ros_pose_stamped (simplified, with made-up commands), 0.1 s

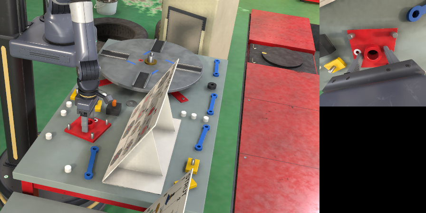R 291 -355 25, 0 0 -100, 0 -100 0, 65. Base. Camera 710 -1619 1011, -11 82 -56, 98 19 9
pose: {position: {x: 0.2914, y: -0.3551, z: 0.0251}, orientation: {x: -1.000, y: -0.001, z: -0.001, w: 0.001}}
gripper: {position: 0.0646}
base: {forward: 0.0000, left: 0.0000, turn_left: 0.000}

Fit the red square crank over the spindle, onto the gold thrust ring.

pose: {position: {x: 0.2917, y: -0.3555, z: 0.0256}, orientation: {x: -1.000, y: -0.001, z: -0.005, w: -0.001}}
gripper: {position: 0.0246}
base: {forward: 0.0000, left: 0.0001, turn_left: 0.000}
